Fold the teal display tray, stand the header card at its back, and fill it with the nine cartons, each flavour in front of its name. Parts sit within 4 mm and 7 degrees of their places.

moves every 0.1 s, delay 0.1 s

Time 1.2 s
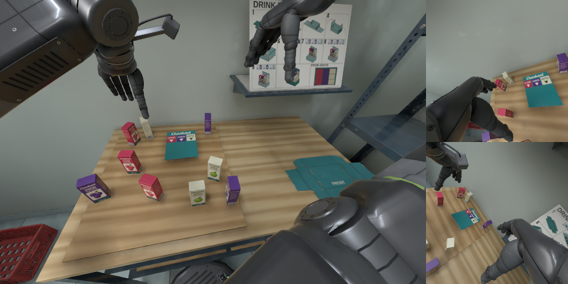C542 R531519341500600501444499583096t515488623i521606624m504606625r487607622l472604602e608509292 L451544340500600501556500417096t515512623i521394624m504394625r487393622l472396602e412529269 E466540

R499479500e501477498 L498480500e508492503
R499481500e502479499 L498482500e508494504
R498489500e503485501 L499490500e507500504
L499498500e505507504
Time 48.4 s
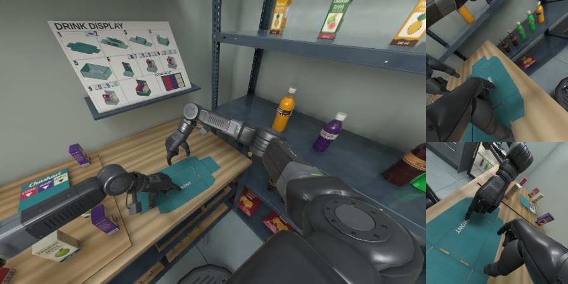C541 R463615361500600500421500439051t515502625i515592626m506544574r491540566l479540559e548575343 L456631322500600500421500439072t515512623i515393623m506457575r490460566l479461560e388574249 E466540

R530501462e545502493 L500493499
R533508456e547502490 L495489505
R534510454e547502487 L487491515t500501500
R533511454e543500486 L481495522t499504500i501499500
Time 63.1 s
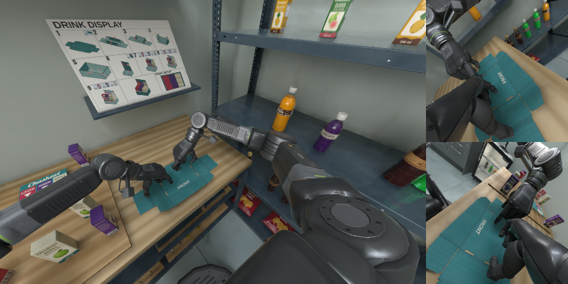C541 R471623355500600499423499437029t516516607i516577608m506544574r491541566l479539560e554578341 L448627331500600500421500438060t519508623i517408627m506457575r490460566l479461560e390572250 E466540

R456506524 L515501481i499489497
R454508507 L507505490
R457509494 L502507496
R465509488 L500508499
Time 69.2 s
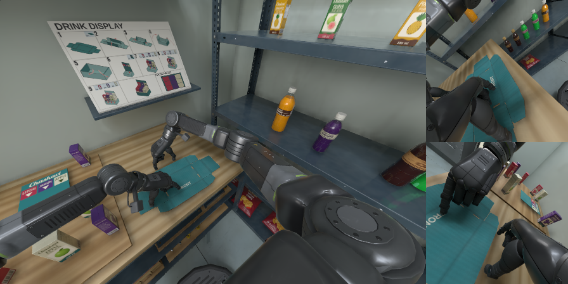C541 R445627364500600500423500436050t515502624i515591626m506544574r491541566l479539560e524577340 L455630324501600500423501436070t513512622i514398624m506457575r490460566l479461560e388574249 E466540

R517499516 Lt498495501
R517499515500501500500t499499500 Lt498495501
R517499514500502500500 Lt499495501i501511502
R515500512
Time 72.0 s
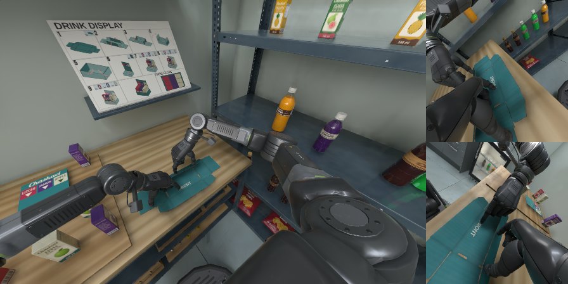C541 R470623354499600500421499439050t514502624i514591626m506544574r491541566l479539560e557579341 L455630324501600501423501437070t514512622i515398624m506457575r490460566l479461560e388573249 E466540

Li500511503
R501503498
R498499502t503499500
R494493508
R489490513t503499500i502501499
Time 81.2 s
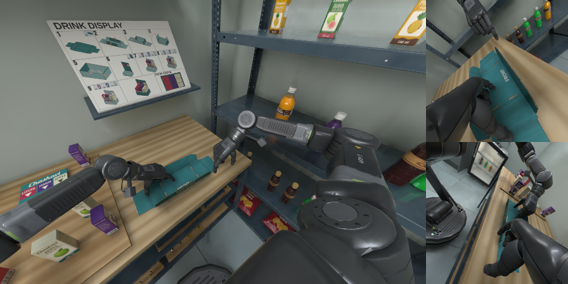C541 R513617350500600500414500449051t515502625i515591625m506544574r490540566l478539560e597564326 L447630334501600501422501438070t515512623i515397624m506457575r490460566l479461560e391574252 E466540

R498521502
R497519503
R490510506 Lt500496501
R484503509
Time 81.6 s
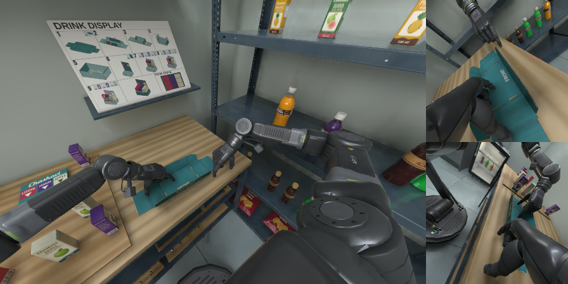C541 R512626351500600500414500448051t515502625i515591625m506544574r490540566l478539560e595568326 L447630334501600501422501438070t515512623i515398624m506457575r490460566l479461560e391574252 E466540

R480498511
R479497511
R479495510
R478494509
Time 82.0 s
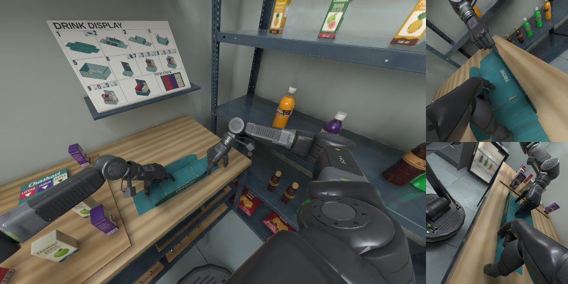C541 R505627355500600499414500448051t515502625i515591625m506544574r490540566l478539560e588572330 L448630334501600501421501438070t515512622i515398624m506457575r490460566l479461560e391574252 E466540

R476494504
R476495497
R478497490i500501500
R481499484
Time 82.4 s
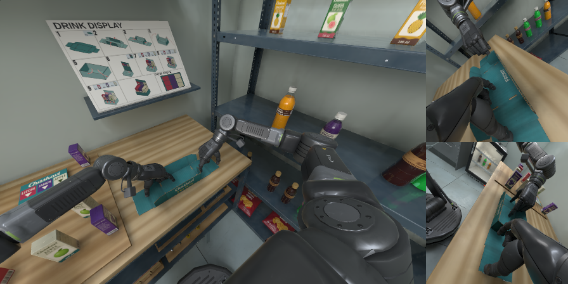C541 R496625357500600500414500448051t515502625i515591625m506544574r490540566l478539560e581574334 L448630334501600501421501438070t515513622i515398624m506457575r490460566l479461560e391574252 E466540

R487502481i500502500
R492503480e502499499
R497503483
R500502486
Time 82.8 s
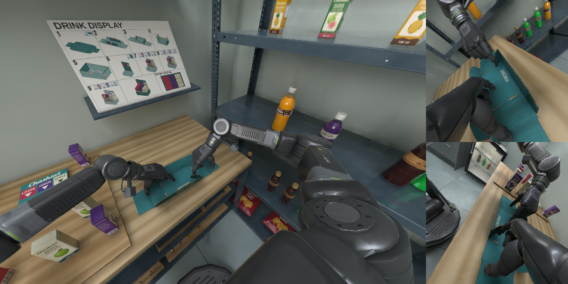C541 R491626350500600500414500448051t515502625i515592625m506544574r490540566l478539560e579575334 L448630334501600501421501438070t515512622i515398624m506457575r490460566l479461560e391574252 E466540

R501502491
hold
hold
hold
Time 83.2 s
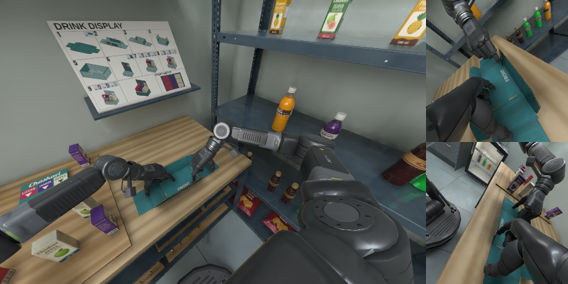C541 R491627347500600500414500448051t515502625i515592625m506544574r490540566l478539560e580575334 L448630334501600501421501438070t515512622i515398624m506457575r490460566l479461560e391575252 E466540

Ri500500501
R499499501
R499497510i500499500
R501494519
R508494524
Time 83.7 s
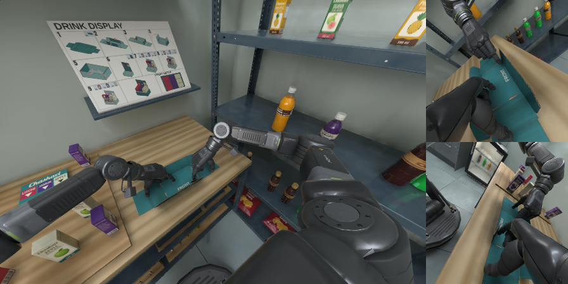C541 R491627347500600500414500448051t515502625i515593626m506544574r490540566l478539560e580575334 L448630334501600501421501438070t515512622i515398624m506457575r490460566l479461560e391575252 E466540

R514496524501501500500
R512493525501509500500
R506489526500518499500 Li500511503
R501486529500525499500
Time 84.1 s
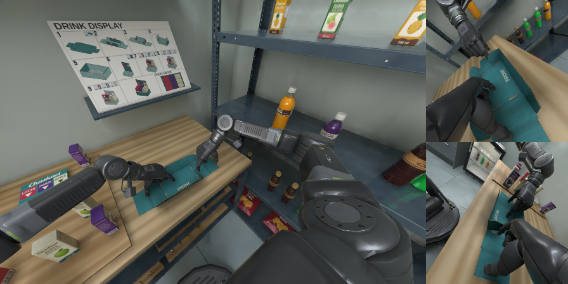C541 R495624359500600500412500452051t515502625i515592626m506544574r490540566l478539560e580574334 L448630334501600501421501438070t515513622i515398624m506457575r490460566l479461560e391575252 E466540

R498486531501526500500
R492488532501519500500
R486492532500511500500e481499510 Li501510502
R482502528e475502511
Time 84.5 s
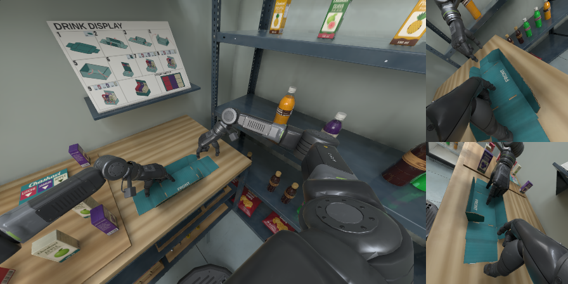C541 R495619372501600500401501483051t515502625i515592626m506544574r490540566l478539560e580572335 L448630334501600501421501438070t515512622i515399625m506457575r490460566l479461560e391575252 E466540

R483512521 L497508497499500501500
R489521511501500500500
R496523502
R501516491
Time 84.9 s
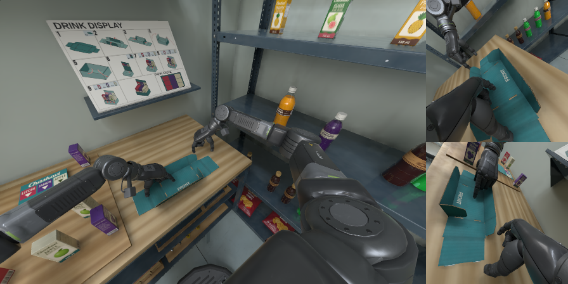C541 R489623381500600499401500487051t515502625i515592626m506544574r490540566l478539560e571574338 L448630334501600501421501438070t516513622i516398625m506457575r490460566l479461560e391575252 E466540

R503505483
R504498480
R504497479
R503495477
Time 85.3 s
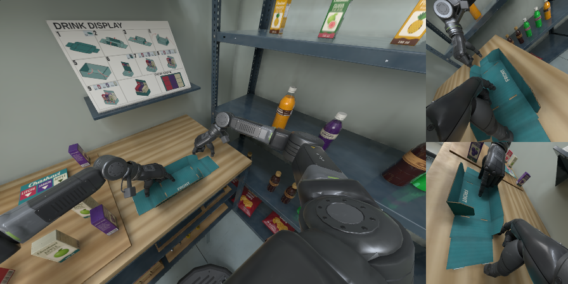C541 R490627376500600500401500487051t515502625i515592626m506544574r490540566l478539560e575575336 L448630334501600501421501438070t516513622i516398625m506457575r490460566l479461560e391575252 E466540

R501493476
R496493477
R491495478 Lt499495500l500499499
R485497482
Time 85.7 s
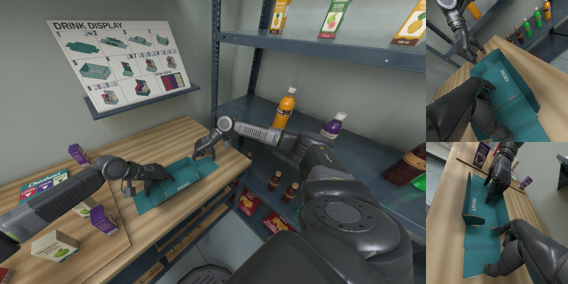C541 R490625366500600500401500487051t515502625i515591625m506544574r490540566l478539560e580574334 L447630334501600501421501438070t515513622i515398625m506457575r490460566l479461560e391575252 E466540

R480499486i501501500
R478501492 Lt499494501
R479504497
R483504501
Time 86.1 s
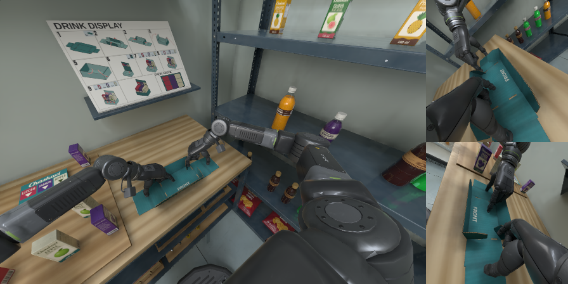C541 R483625361500600500401500487051t515502625i515591626m506544574r490540566l478539560e577576336 L447630334501600501421501438070t515512622i515398625m506457575r490460566l478460559e391574252 E466540

R488504503
R493502503
R497500501 L499509497
hold
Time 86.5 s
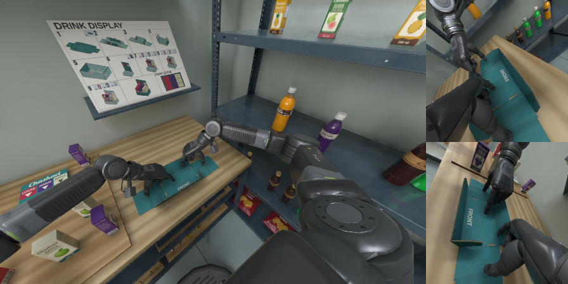C541 R478627361501600500401501487051t515502625i516591626m506544574r490540566l478539560e572578337 L448630334501600501421501438070t515512622i515398625m506457575r490460566l478460559e391574252 E466540

Ri499501499
hold
R501499499
R509496497e510493498
R519494497
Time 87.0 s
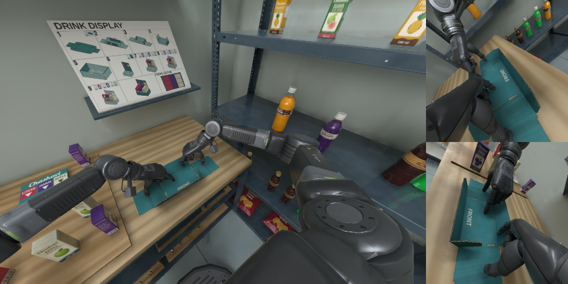C541 R478626362500600500401500487051t515502625i515592625m506544574r490540566l478539560e572577337 L448630334501600501421501438069t515512622i515398625m506457575r490460566l478460559e391574252 E466540

R525494502
R526496507500499500500i500500501
R524497511500492499500
R521499511499485499500 L498509497
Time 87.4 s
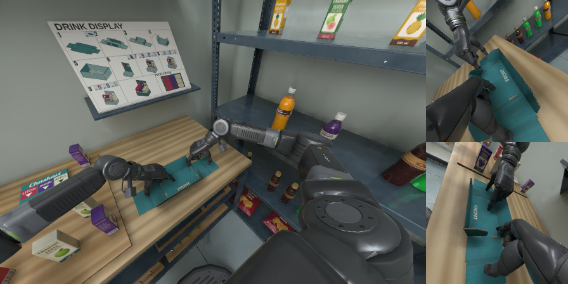C541 R487625363500600501401500487051t515502625i515592625m506544574r490540566l478539560e580574335 L448630334501600501421501438069t515512622i515398625m506457575r490460566l478460559e391575252 E466540

R518498511499482500500i500499500
R517498510500482500500
R514498508500485500500
R511498506500488500500
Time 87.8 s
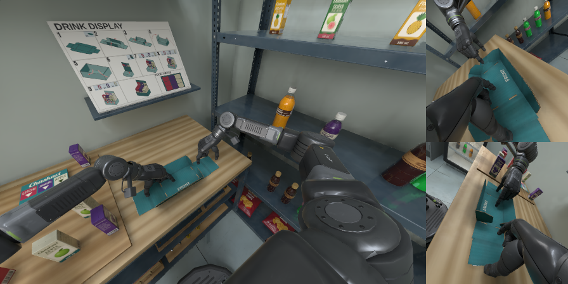C541 R496624367500600500407500464051t515502625i515592626m506544574r490540566l478539560e579574335 L448630334501600501421501438069t515511622i515398625m506457575r490460566l478460559e391575252 E466540

R506499503500493500500
Lt500495501
hold
hold
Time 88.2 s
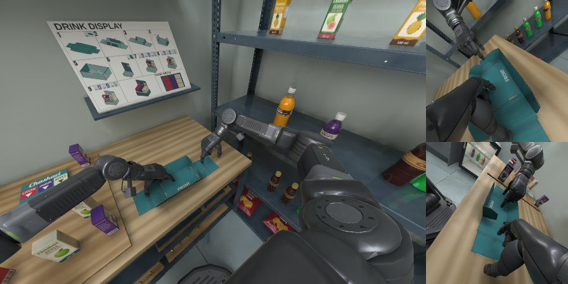C541 R499624369500600500411500454051t515502625i515591625m506544574r490540566l478539560e578574335 L447630334501600501421501438069t515512622i515398625m506457575r490460566l478460559e391575252 E466540

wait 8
R500501500500498500500t500502499i500496496
R500504501499496501500t500506494i500490487
R499507501498494502500t500510487i501488483
R499509501498493502500t500511483i501490486
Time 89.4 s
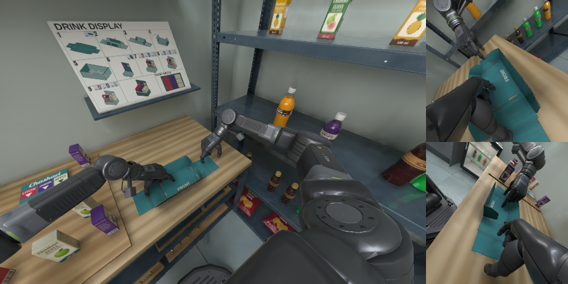C541 R499625369500600500412500453048t515503624i515588624m506544574r490540566l478539560e577575336 L447630334501600501421501438069t515511622i515398625m506457575r490460566l478460559e391575252 E466540

R499509501499493502500t501509487i501497493
R500508501499493502500i500497498
R500506501499495502500t499500500i500499500
R499505501499496501500t500503499i501494499m500500499r500500499l501500499
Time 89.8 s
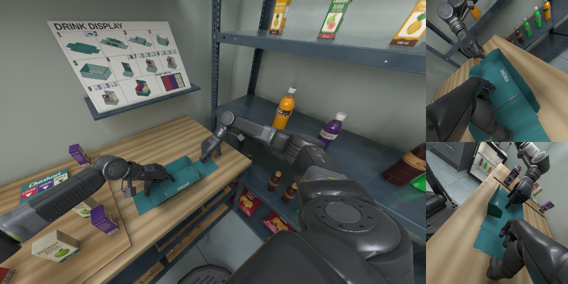C541 R499629370496600497418495443028t516517607i516577607m506544574r490540566l478539560e574577336 L448630334501600501421501438069t515511622i515398625m506457575r490460566l478460559e391575252 E466540

R499503501499497501500t500501499i500499500m500500499r500500501l501500500
R499502500t501502499i500501500m501500500
R500501500500499500500m500500501r500500501
hold
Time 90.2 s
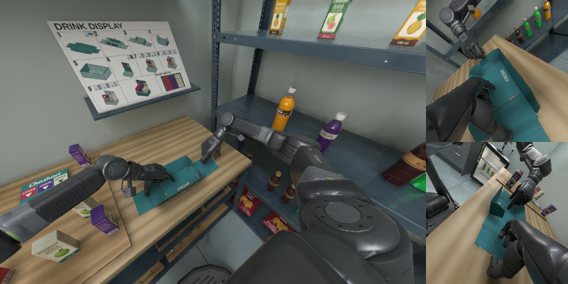C541 R499631370495600496420493440025t516519606i517573607m506544574r490540566l479539559e572578336 L448630334501600501421501438069t515511622i515398625m506457575r490460566l478460559e391575252 E466540

hold
R499499499
hold
hold
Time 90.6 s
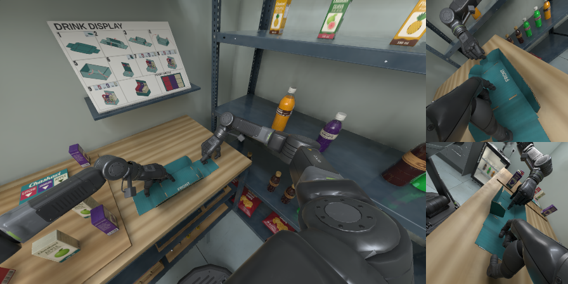C541 R499631370495600496421493439026t516519606i516575607m506544575r490540566l479539560e572578337 L448630334501600501421501438069t515511622i515398625m506457575r490460566l478460559e391575252 E466540

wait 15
R499506500
R499512499
R498511498
R497504498
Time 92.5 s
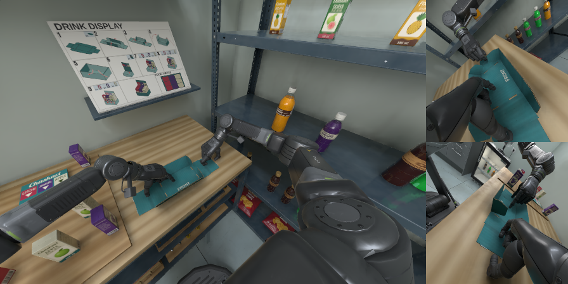C541 R499634370495600496421493440026t516519606i516575607m506544575r490540566l479539560e572579336 L447630334501600501421501438069t515511622i515398625m506457575r490460566l478460559e391575252 E466540

R495503496500499500500
R493502493
R492502493t499499500e500499501
R493502494
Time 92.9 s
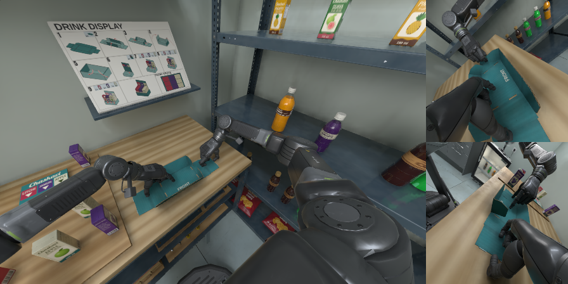C541 R497634369495600497421494439027t516518606i516575607m506544575r490540566l479539560e571580336 L447630334501600501421501438069t515511622i515398625m506457575r490460566l478460559e391575252 E466540

R493503494 Lt500496501
R494502495t500502500
R495501496t501503500
R496499496
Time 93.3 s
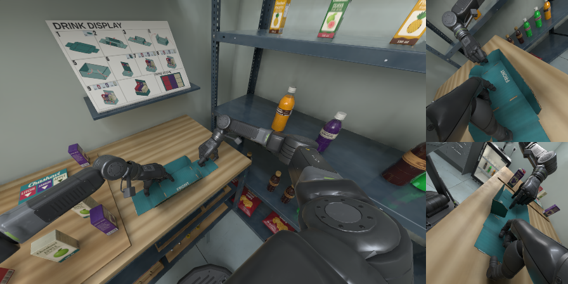C541 R496633368495600497421494439029t516516607i516575607m506544575r490540566l479539560e571579337 L447630334501600501421502438067t515511622i515401625m506457575r490460566l478460559e390575252 E466540

R497496496t500504499 Lt501496501
R497494497
R496491496500500501500t499505498 Lt501497500
R494488495
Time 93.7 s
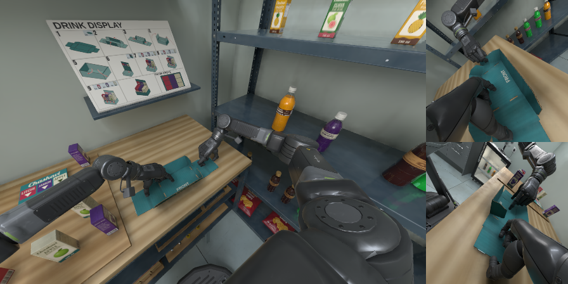C541 R496632368495600496421494439029t517516608i516575607m506544575r490540566l479539560e571578336 L447630333501600501421502438067t515511623i516401626m506457575r490460566l478460559e390574251 E466540

R493486494t499506497
R491485493 Lt500497501
R491485493 Li500506501
R490487492t500505497
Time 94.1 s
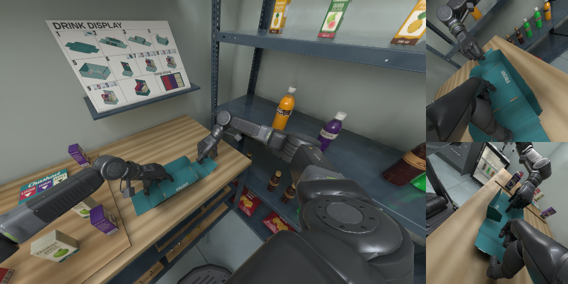C541 R494627367495600497421494439027t516518607i516575607m506544575r490540566l479539560e572577337 L447630334501600501421502438066t515511622i515403626m506457575r490460566l478460559e390575251 E466540

R492492494t500504498
R497499497
R505508504 Lt501498500
R512515509t500500501
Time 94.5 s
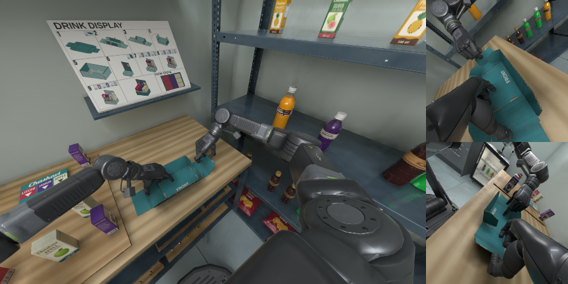C541 R493624366494600497421494439023t516522604i516575607m506544575r490540566l479539560e572576337 L448630334501600501421502438065t515510623i515402626m506457575r490460566l478460559e391575252 E466540

R512521509t500499501
R508521506t500498501 Lt502497500
R502517501t500497501
R497510498
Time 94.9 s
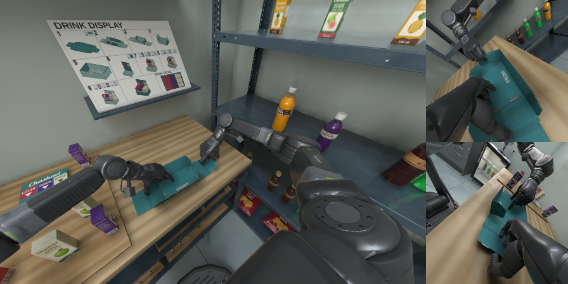C541 R498632369494600496421493439024t517521605i516575607m506544575r490540566l479539560e572578336 L448630334501600501421502438066t515510622i515402626m506457575r490460566l478460559e391574252 E466540

R493504495 Lt502497501
R492501493 Lt503497501
R493497494
R496493496t500499501 Lt503497501
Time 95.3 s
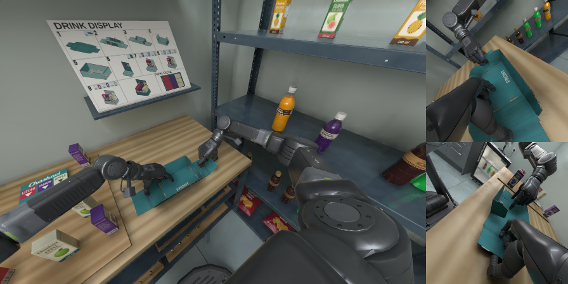C541 R495634367494600496421493439026t516519606i516575607m506544575r490540566l479539560e571580336 L447630334501600501421502439066t516510623i515402626m506457575r490460566l478460559e391575252 E466540

R497488498
R496485497e501492502
R494481496
R493478495 Lt503498500
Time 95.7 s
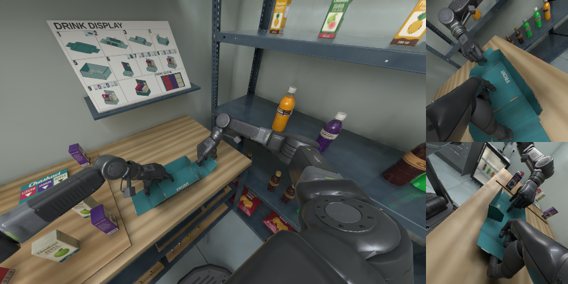C541 R494629366494600496421493439027t516518607i516575607m506544575r490540566l479539560e572578337 L447630334501600501421502439065t516510623i515402626m506457575r490460566l478460559e391575252 E466540

R491477492t500501499
R488475490
R484475488
R482477487
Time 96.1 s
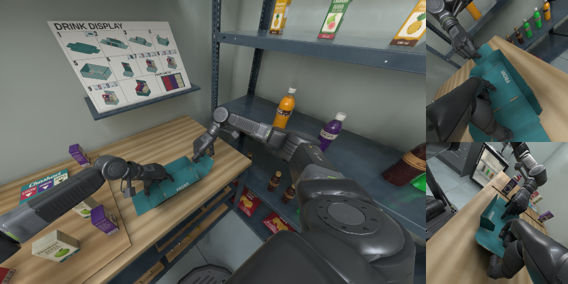C541 R490620363494600496421493439026t516518606i516575607m506544575r490540566l479539560e572576338 L447630334501600501421502439066t516510623i515402626m506457575r490460566l478460559e391575252 E466540

R480481485
R478484483
R477487483
R479490484e490497504
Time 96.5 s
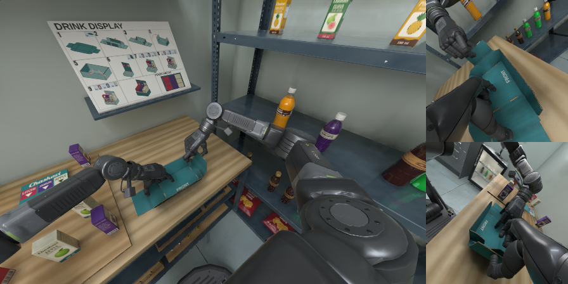C541 R482612357494600496421493439026t516519606i516575607m506544575r490540566l479539560e568574339 L447630334501600501421502439066t516510622i515402626m506457575r490460566l478460559e391575252 E466540

R487495490
R496497497
R509496506
R519492514
